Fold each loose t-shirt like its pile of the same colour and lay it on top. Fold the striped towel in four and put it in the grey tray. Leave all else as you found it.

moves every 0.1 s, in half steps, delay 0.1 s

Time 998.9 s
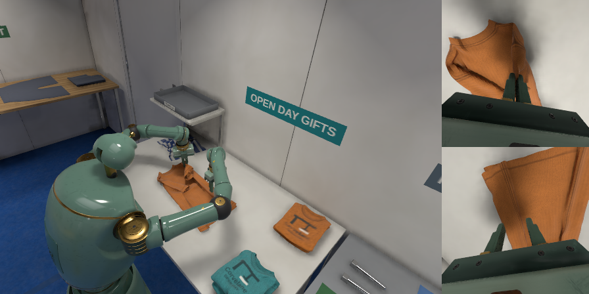C534 R504733491502600502428503431045e509688417 L462732532508600502597492521004e389689550

hold
L500500498
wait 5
L494492497500498500500
L489484495500496500500
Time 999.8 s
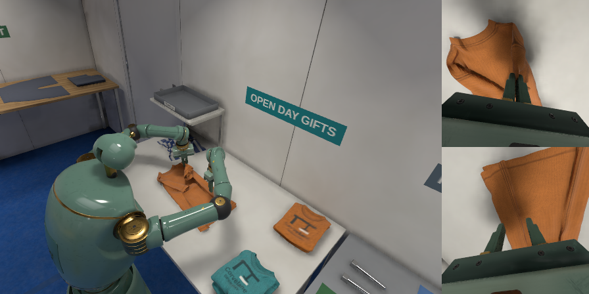C534 R504733491502600502428503431045e509688417 L462732532508600502597492521004e389689550

L483476494498494500500
L479470493498492500500
L477468491498490500500
L479468491500490500500
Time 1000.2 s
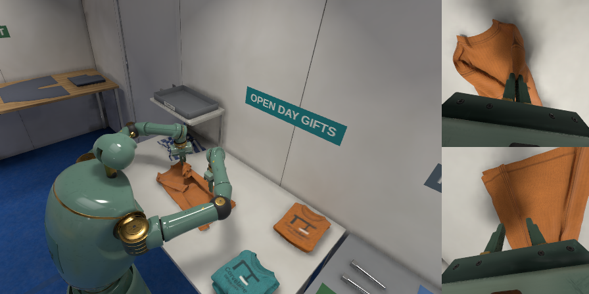C534 R504733491502600502428503431045e509688417 L459728531508600502596492525004e387686551

L483474492500492500500
L487482494
L494490497498498500500
hold
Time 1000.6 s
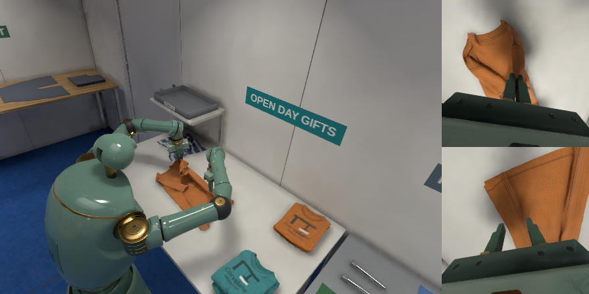C534 R504733491502600502428503431045e509688417 L455722529508600502595492531004e384681552

hold
hold
L498498498
hold
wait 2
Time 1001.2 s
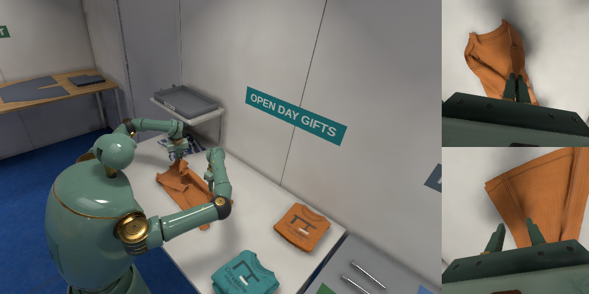C534 R504733491502600502428503431045e509688417 L455722529507600501595493531004e384681552

R505500495500496500500
R513502490498494500500
R522506483498492500500
R526508481498490502500
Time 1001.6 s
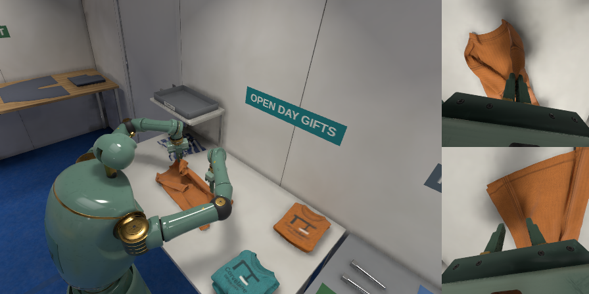C534 R506733489502600501430502428045e509688417 L455722529508600501595493531004e384681552

R528514478498488502500
R528516478498486502500
R528520478498488502500
R526520481500492500500
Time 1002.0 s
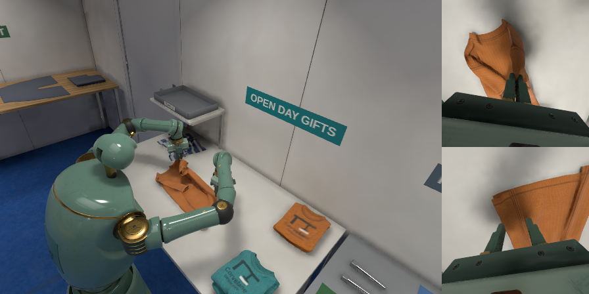C534 R512737485500600500437500422045e511689413 L455722529508600501595493531004e384681552

R522524483500496500500
R518524484
R515522488
R509516493
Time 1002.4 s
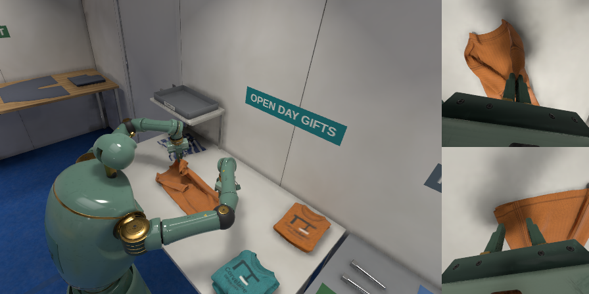C534 R517742482500600500439500421045e512692409 L455722529508600501595493531004e384681552

R503508496
hold
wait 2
R498500498
R497504494
